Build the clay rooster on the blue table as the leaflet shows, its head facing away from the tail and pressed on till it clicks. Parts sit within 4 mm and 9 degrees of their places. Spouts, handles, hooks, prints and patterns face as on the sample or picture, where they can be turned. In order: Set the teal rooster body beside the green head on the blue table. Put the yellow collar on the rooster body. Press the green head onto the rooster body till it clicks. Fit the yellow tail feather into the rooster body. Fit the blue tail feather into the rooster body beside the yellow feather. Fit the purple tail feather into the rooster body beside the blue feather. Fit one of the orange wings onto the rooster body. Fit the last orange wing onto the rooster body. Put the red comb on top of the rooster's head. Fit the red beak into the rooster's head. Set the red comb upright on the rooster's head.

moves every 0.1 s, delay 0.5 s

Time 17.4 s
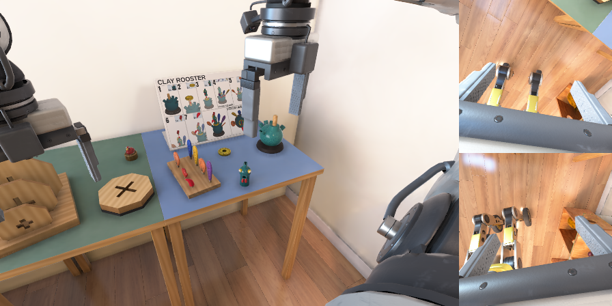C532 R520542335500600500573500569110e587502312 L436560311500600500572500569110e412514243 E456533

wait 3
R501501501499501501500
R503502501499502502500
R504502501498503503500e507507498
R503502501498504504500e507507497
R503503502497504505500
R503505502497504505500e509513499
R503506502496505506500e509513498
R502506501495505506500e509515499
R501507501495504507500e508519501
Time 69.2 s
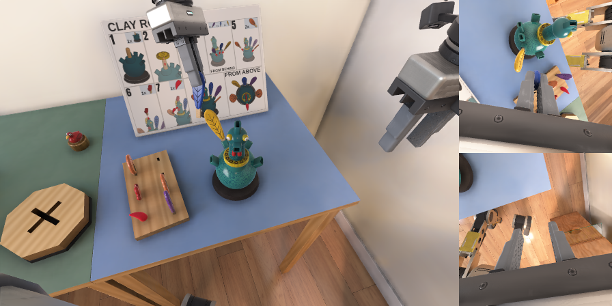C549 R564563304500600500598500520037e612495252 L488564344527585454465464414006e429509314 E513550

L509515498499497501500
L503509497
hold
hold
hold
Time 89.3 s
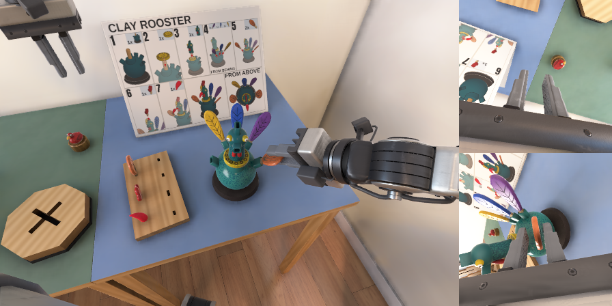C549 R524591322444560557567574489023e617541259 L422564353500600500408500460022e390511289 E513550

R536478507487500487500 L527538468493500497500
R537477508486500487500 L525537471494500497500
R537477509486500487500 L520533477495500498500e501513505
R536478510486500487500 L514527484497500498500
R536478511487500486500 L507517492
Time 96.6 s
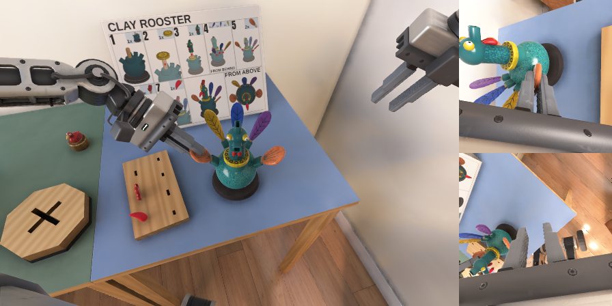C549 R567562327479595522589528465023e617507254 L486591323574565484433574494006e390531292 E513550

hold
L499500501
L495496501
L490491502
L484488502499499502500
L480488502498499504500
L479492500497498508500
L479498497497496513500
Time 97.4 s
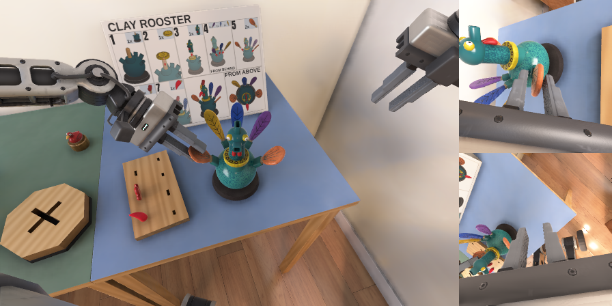C549 R567562327479595522589528465023e617507254 L486591323574565484433574495023e390531292 E513550

L479503493496495516500
L478506492495495517500e498491496
L477508492495495517500
L478509492496494517504
L479510491497494517500
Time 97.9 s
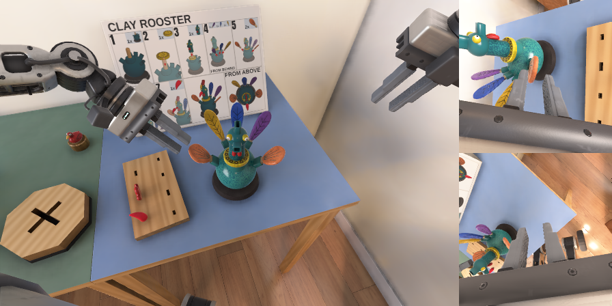C549 R567562327479595522589528465023e617507254 L476586324569571484427568490023e386528286 E513550

L479510491497494517500
L480511491497493517500
L481513490498493518500
L482514490498494517500
L484514491499494516500
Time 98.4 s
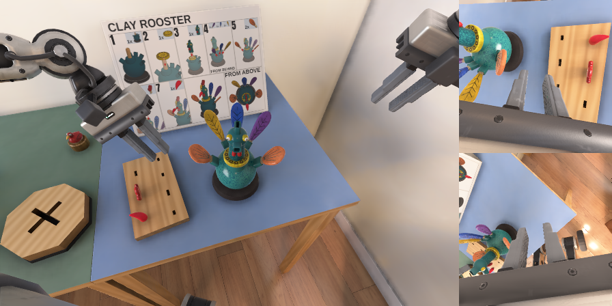C549 R567562327479595522589528465023e617507254 L464590319546588484412542478027e384525284 E513550

L487515492499494514500
L490515493499496510500
L495512496500498505500
L499508498
L501504499500500500500
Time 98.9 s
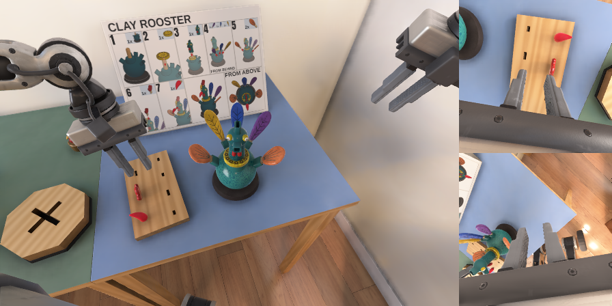C549 R567562327479595522589528465023e617507254 L454596314518597484407512465027e385524286 E513550

hold
L500500500
hold
hold
L500505500
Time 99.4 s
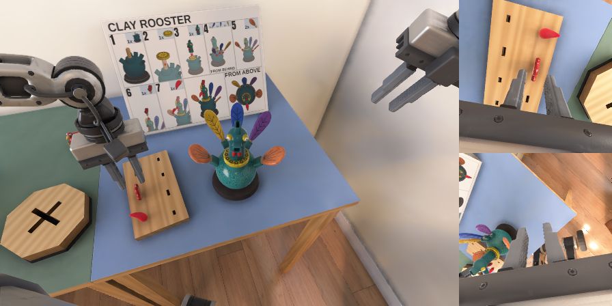C549 R567562327479595522589528465023e617507254 L451602312507599485408500460027e387525288 E513550

L500511499
L500517497
L501518497
L501514497
L501508499
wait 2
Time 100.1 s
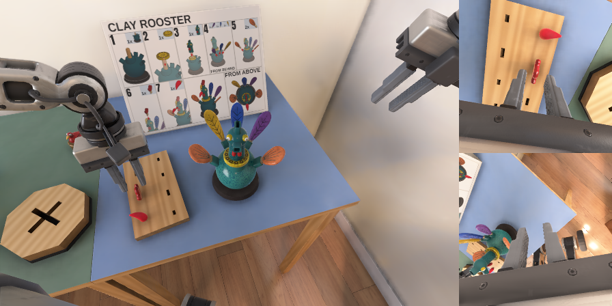C549 R567562327479595522589528465023e617507254 L451605312507598484408500460027e387526289 E513550

L500500500500500500473
hold
hold
hold
hold
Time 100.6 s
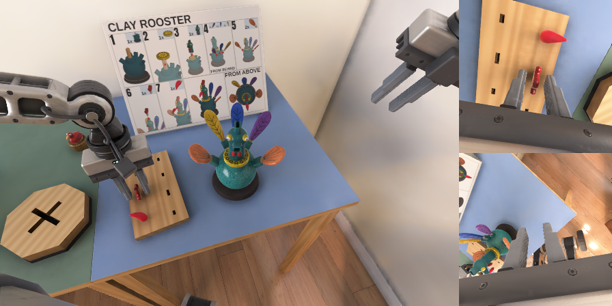C549 R567562327479595522589528465023e617507254 L451611311507598484408500460027e388527290 E513550

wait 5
L500494500
L500488500
L503482500
L508477501500502500500
L518470504500505500500
L527464505500507500500
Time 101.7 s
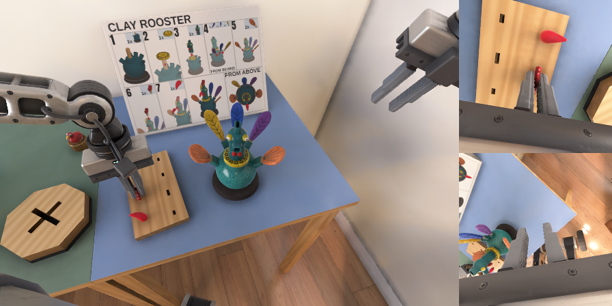C549 R567562327479595522589528465023e617507254 L451610311507598484408500460006e388527290 E513550

L533462506500509500500
L536463506500510500500
L537465507500510500500
L537465507500510500500e534478522
L538466507500510500500
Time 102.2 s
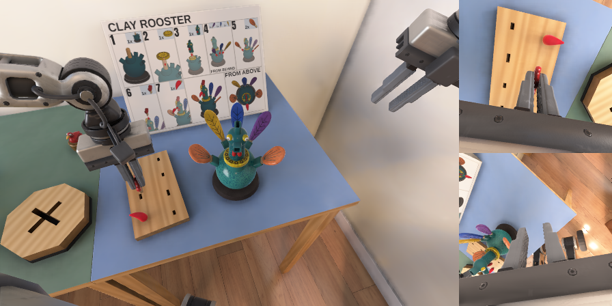C549 R567562327479595522589528465023e617507254 L457598312506599484406500465006e391523293 E513550

L539467507500510500500
L539468507500510500500
L540468507500510500500
L540470507500509500500
L538475507499508499500
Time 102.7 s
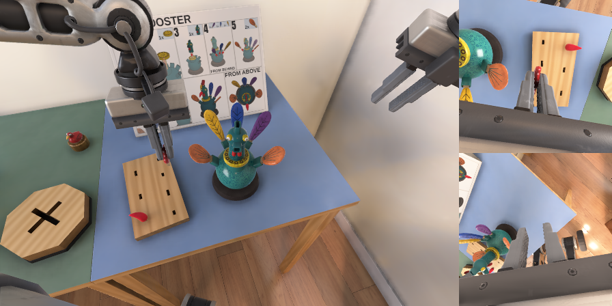C549 R567562327479595522589528465023e617506254 L476578315503599483402500482006e408512305 E513550

L530484506500505499500
L521493504500502500500
L511500502
L504504501
L500504501
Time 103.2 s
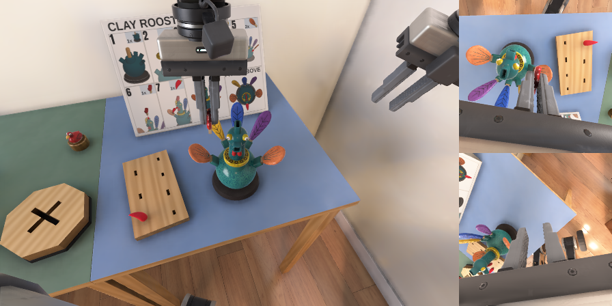C549 R567562327479595522589528465023e617506254 L497561319499599483400500500006e429504312 E513550

hold
hold
hold
L500498501503500500500
L500496501506500499500
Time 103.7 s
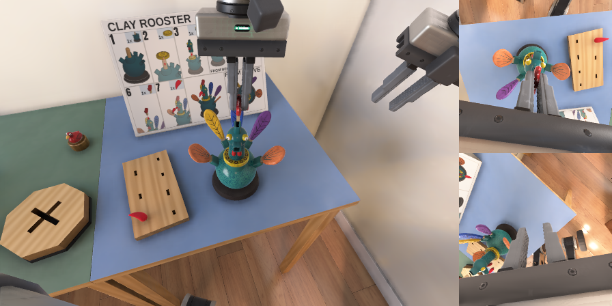C549 R567562327479595522589528465023e617506254 L505559320499598482400500503006e435504313 E513550

L500495501511501499500
L500496501515501499500e495485493
L500497501518500500500
L499498500519500499500
L499499500517500499500
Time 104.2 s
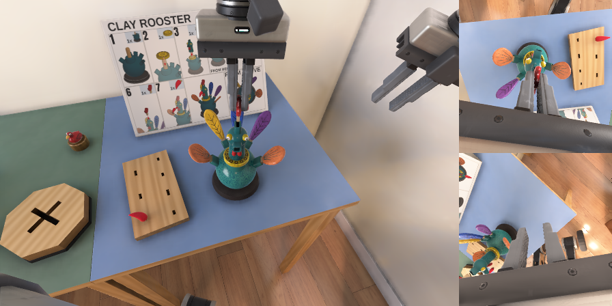C549 R567562327479595522589528465023e617506254 L505559320499599485400500503006e435503313 E513550

L500500500513500499500
L501501500509501500500
L500501501507501500500
L499501501505500500500
L500501501505500500500
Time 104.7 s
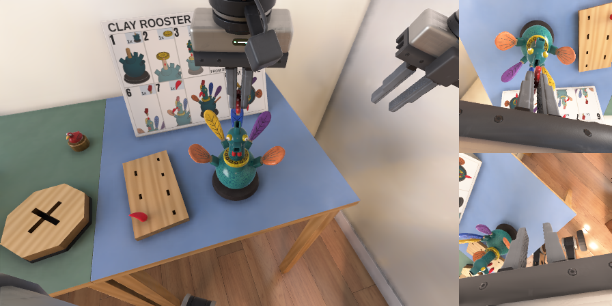C549 R567562327479595522589528465023e617507254 L504558321501598518400501504006e432496309 E513550

L500501500505500500500
L500501500505500500500
L500503501
L500504501501500500500
L500503500
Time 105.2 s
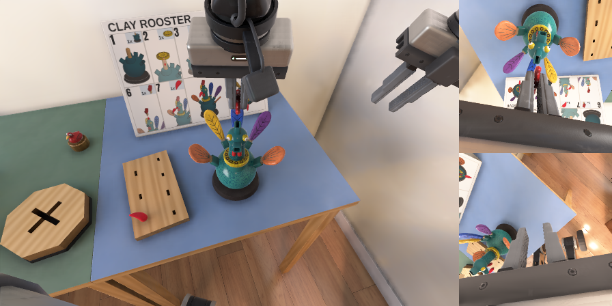C549 R567562327479595522589528465023e617507254 L505558321502595531400500505006e433493308 E513550

hold
hold
hold
L499501500501499500500
L499503500
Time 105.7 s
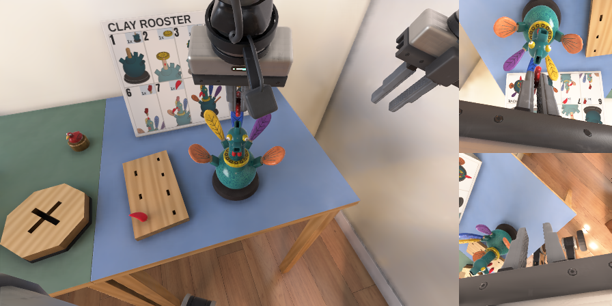C549 R567562327479595522589528465023e617507254 L505559321502594535400500505006e433493308 E513550

L500505500500499500500
L500506500
L500507500
L500508500
L500507500
L500504500
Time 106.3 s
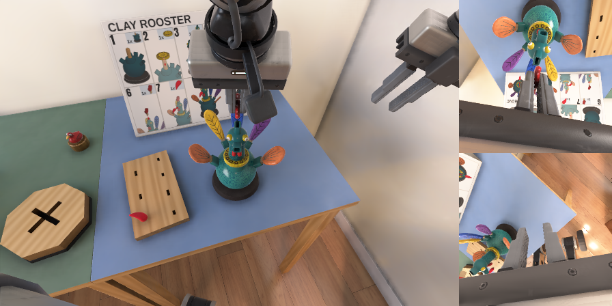C549 R567562327479595522589528465023e617507254 L504560321502593536400500504006e433493308 E513550

L500502499
hold
hold
L500501499499500500516
hold
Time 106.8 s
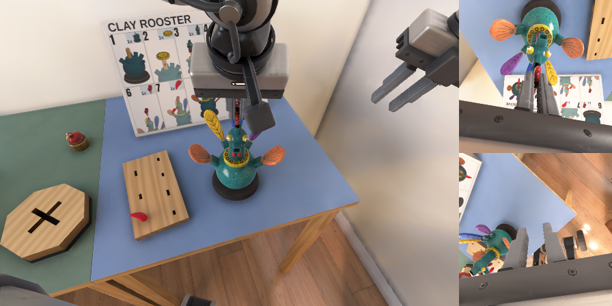C549 R567562327479595522589528465023e617507254 L504564322501593536400500504006e434495309 E513550

hold
hold
L500498500
L500492497
L500487493500500501500
L500486486500502502500e503488493
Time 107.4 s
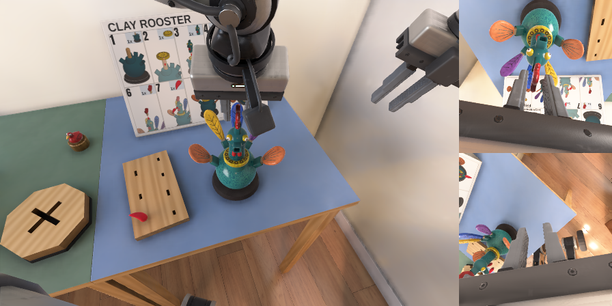C549 R567562327479595522589528465023e617507254 L504564321501594535400500504022e434495309 E513550

L500489480499505504500
L501496475497509508500
L501502473495511511500
L500506474494513512500
L500507475494514511509
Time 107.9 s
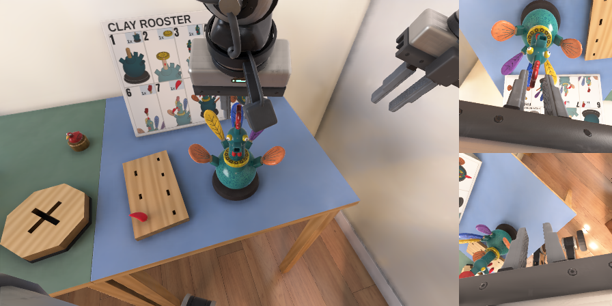C549 R567562327479595522589528465023e617507254 L504561319501594535400499504022e434492307 E513550

L499508475493514511500
R498501500 L498509475493514511500
R494502498500498500500 L498510475493514511500
R489503496501495501500 L498511476492514511500
R484504494503490502500 L497512477491514511500
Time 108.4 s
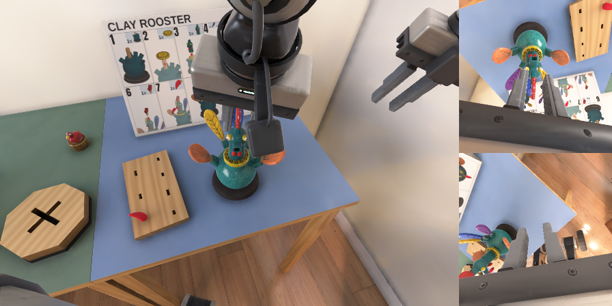C549 R567562327479595522589528465023e617506254 L504559307492595530403486520022e441490307 E513550

R481504494504486502500 L495513478491513510500
R479504494504484503500 L493514479491513509500
R479505493505483503500 L492515480491514509500
R478505493506482503500 L490516482490514509500
R479505492506482503500 L488517485490513509500
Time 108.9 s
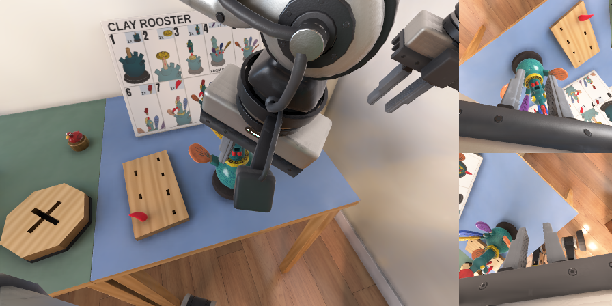C549 R564563326477595522591529470023e617507254 L503565293478595520419471550031e453492309 E513550

R478505493506483503500e500506503 L485518488490513509500
R478505493507483503500e500504502 L484518492489513508500
R478504492507483503500 L482518496489513508500
R478504493507484504500 L481518499488513508500e497516506
R478504493508484504500 L481516502488513508500
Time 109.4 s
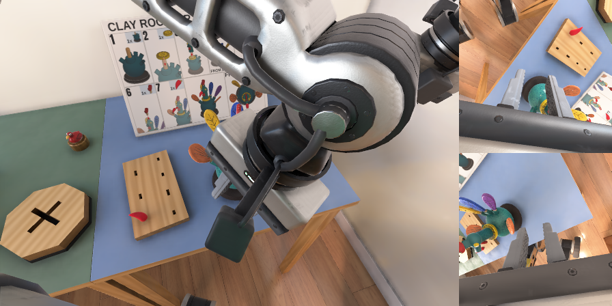C549 R553566323466591522594535502023e617511255 L499573282466593511440469574031e460499311 E513550

R479505493508485503500 L481515505488513507500
R481505493507487502500 L480515507488512507500
R483504495506491502500 L477516510488511506500
R488502496503495502500 L472520516491508504500
R493501498 L467523522495505502500
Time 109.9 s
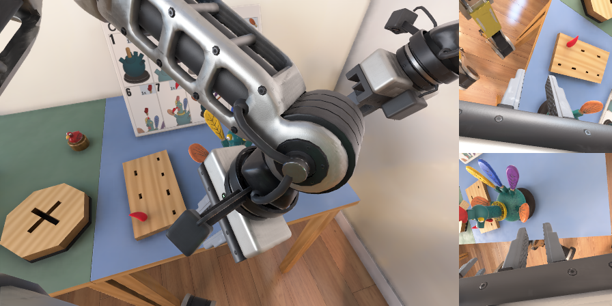C549 R542568319455587521587538532023e617514256 L491582279454589504462477590031e460507314 E513550

L464525526498502501500
L465524527
L470520524
L478515518
L487510510
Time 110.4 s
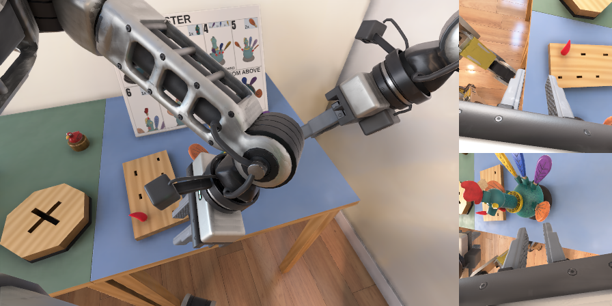C549 R533570316447582521577536553023e617517258 L479591284444583496483494598031e451515318 E513550

L494506503
hold
L500500500
hold
hold
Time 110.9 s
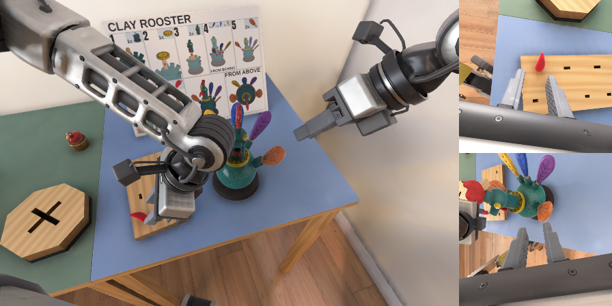C549 R532570316447582520577536553023e617517259 L461603297444582495485496599031e433521317 E513550

L497505500
L493511500500501501500
L490515499
L489516499
L491512499
L495507499
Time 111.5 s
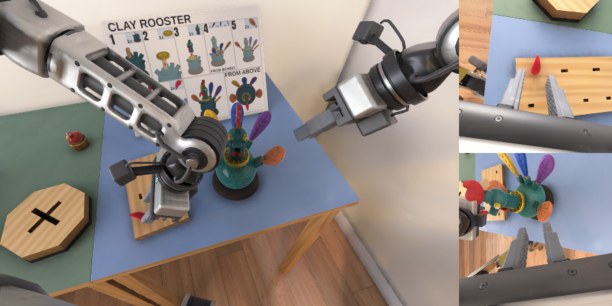C549 R532570316447582520577537553023e616517259 L460604298444582496485495599031e432521317 E513550

L499503500
hold
hold
L500500500500500500480
hold
